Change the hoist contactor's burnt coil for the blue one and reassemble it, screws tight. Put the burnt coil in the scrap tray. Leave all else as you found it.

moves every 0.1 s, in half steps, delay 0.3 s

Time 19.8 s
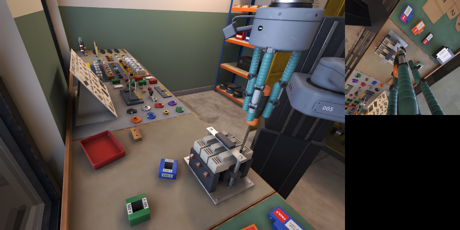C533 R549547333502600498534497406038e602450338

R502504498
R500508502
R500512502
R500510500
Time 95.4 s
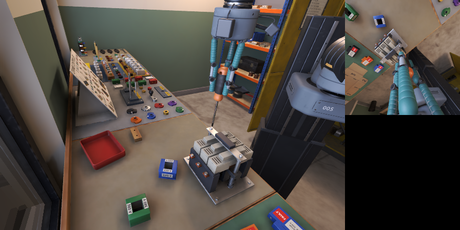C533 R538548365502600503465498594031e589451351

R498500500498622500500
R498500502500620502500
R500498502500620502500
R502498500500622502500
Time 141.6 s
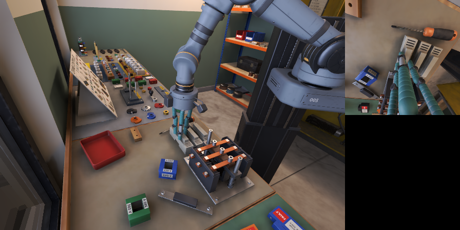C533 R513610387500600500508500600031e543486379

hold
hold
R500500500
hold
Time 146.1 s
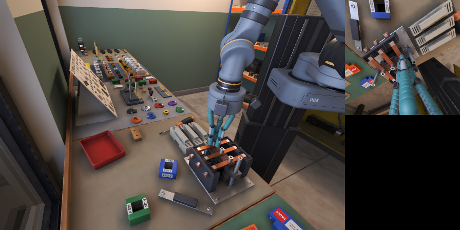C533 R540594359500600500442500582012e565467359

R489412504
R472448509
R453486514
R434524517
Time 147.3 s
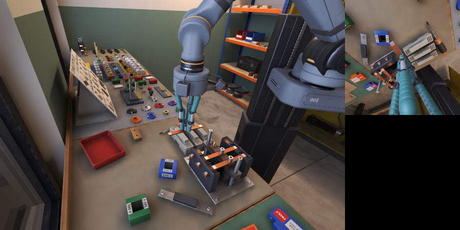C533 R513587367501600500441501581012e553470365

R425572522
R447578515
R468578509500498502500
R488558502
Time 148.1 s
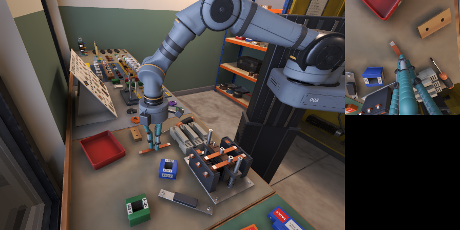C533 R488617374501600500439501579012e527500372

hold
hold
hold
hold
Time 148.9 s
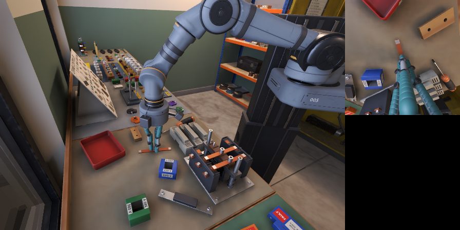C533 R488618374500600500439500579012e527501372

R500500500500500500514
hold
hold
hold
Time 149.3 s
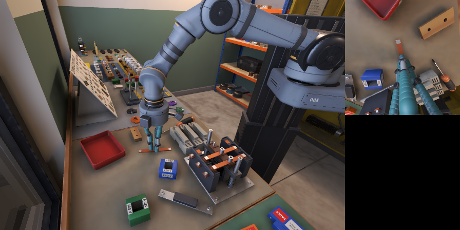C533 R488618374500600500439500579012e527501372

R500494500
R500474500
R504450499500500500503
R515430496500498500500
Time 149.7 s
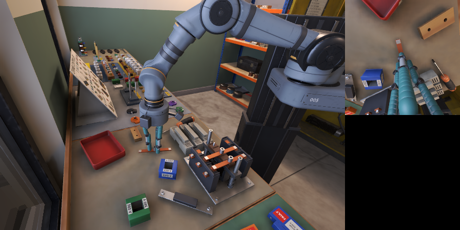C533 R488618374500600500439500579027e527501372

R532426493500494500507
R553432489500492500500
R572444484500488498505
R582450481500486498500
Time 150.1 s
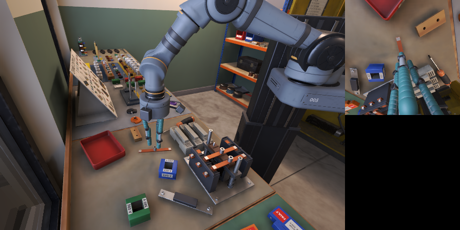C533 R489609374500600500439500579030e531493371

R587454480500486498505
R588456480500486498500
R589456478500484498506
R589456478500484498500
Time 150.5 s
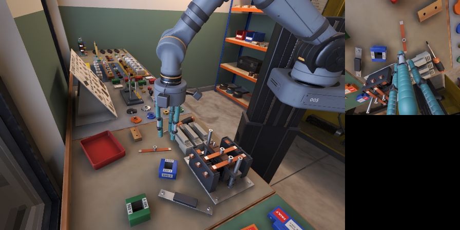C533 R502596371499600500433500574038e543478368

R588456480501486496506
R586458482501486496500
R578468483500486498500
R565486485500488498500
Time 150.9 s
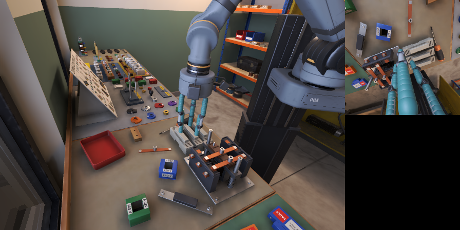C533 R521586367498600500425499566047e559466364

R549510488501492496500
R525536494
R511550498
R502548498
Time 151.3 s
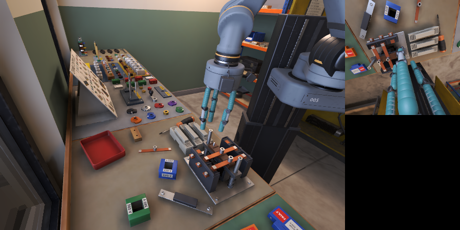C533 R538579363498600500419499559052e573458361

R502532500
R500516500
R500504500
hold
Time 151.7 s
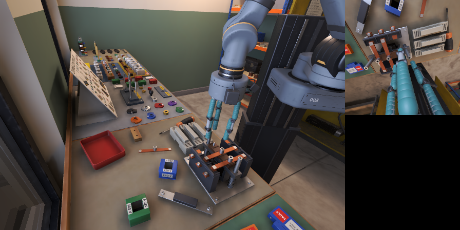C533 R541588362500600500418500557052e568462361

hold
R500528498500498500500e490522496
R498554498e466540498
R500560498
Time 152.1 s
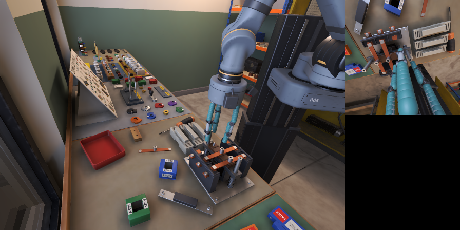C533 R541590362500600500418500557052e567463361

R498548500
R498528500
R500508500
hold
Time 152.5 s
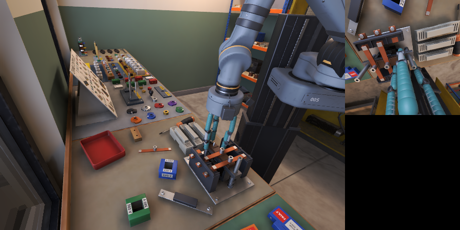C533 R541599362500600500418500557052e561470361

R500498500500500500474
R500500500
hold
hold
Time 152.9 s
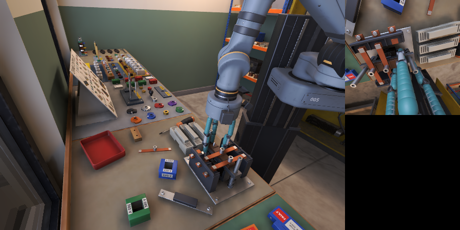C533 R541602362500600500418500557052e559472361

hold
hold
hold
R498500502500500502500
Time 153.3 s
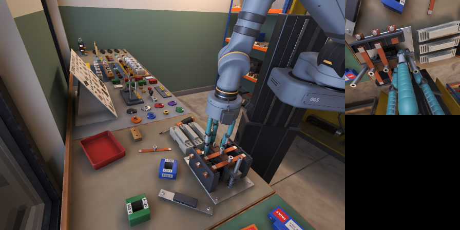C533 R541602362500600500417500556042e559472361

hold
hold
R498488500
R498472500
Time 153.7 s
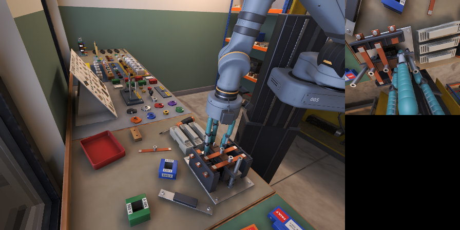C533 R541602362500600500417500556042e559472361

R498434500
R498400500
R498386502
R497392506498506500500
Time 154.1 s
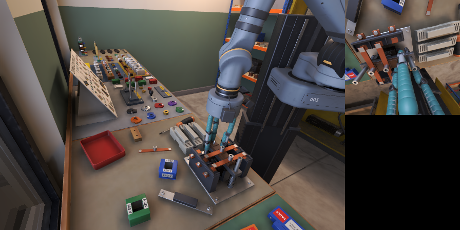C533 R541599362500600501417500556042e560471360

R494414521495528503500
R493444543497558504500
R497490556498572502500
R492508535498550500500
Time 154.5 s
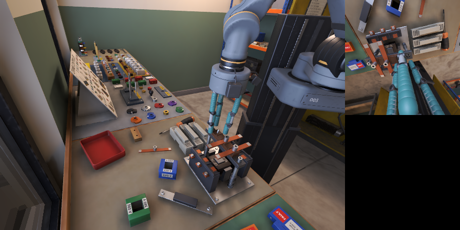C533 R540579362501600501419500558027e574459360

hold
R502500498
R504498499502500500500
hold
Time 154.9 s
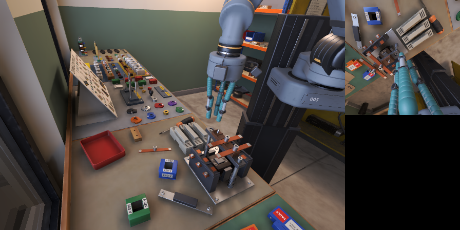C533 R539576371500600499447500585026e577456365

hold
hold
hold
R504500490502490502513
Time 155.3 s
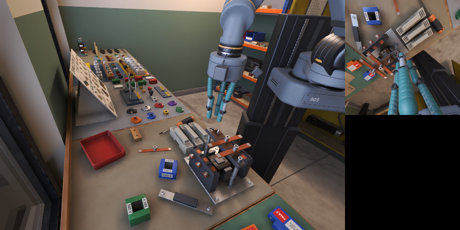C533 R540575371500600500447500585026e577456364

R506502479505476505526
R510504465509462508500
R513504458511454508500
R511514461509458508500
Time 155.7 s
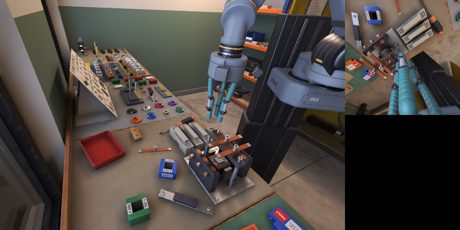C533 R540576370499600501443498582027e577456364

R505526470507468505500
R500542486504482503500
R496552497
R495542503
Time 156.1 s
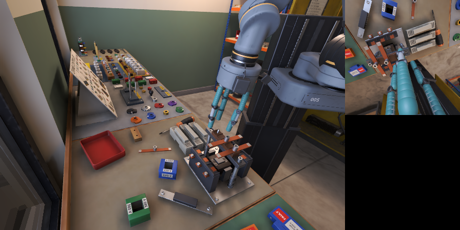C533 R542578362492599507421490561052e582456357

R498524502
R500510502
R500504500500500500468
hold
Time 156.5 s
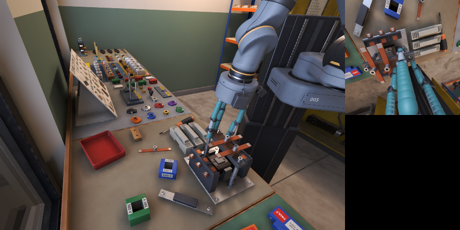C533 R542587361491599507418489557052e575461356

hold
hold
hold
hold
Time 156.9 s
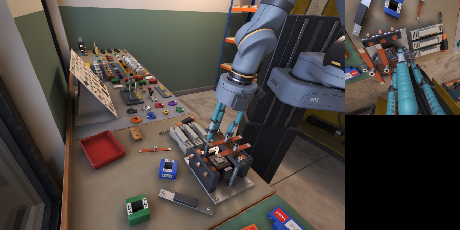C533 R542588361491599507419489557043e574462356

hold
hold
R498504500497498495500
R500508502496498489500
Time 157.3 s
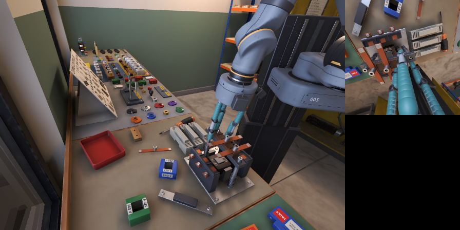C533 R542588361491599507418489557042e574462356

R502508502492498487500
R502508502492500487500
R502500502494500489500
R502496500493500493500
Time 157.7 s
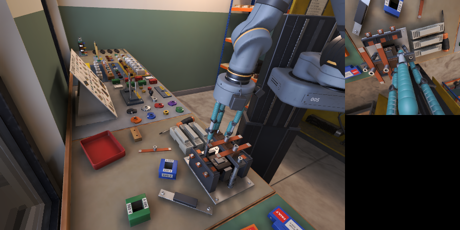C533 R542589361496600505418494557042e572462357

R502496500495500495500
hold
hold
hold
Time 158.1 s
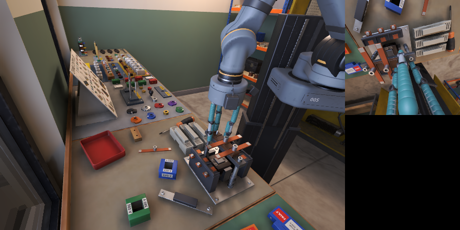C533 R542590361502600501418501557042e566463360

hold
R502494500492500497500
R502492500488500496500
R502486502490500496500
R502482502494500497500
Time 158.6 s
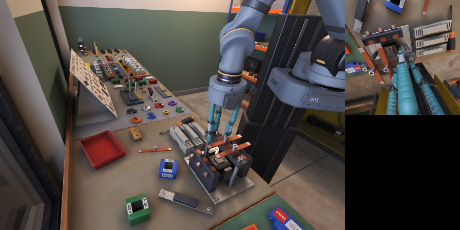C533 R542590361503600501418502557042e566463360

R502478500
R502474500
R502468500
R502470500
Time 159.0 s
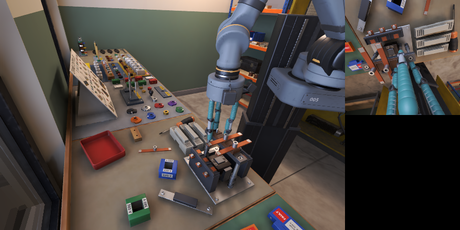C533 R542588362505600496418506557042e565462363

R500480500
R500492500
hold
hold
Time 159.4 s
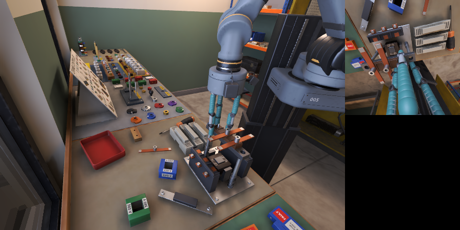C533 R542582362505600496418507556042e569459362

R499490508498512500500
R497484520498526500500
R493488539498550500500
R491496555500570500500
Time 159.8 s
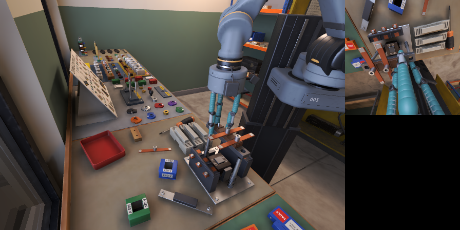C533 R542582362505600496418507557042e570458362

R489502563500580500500
R489504565500584500500
R489506565500584500500
R489506565500582500500
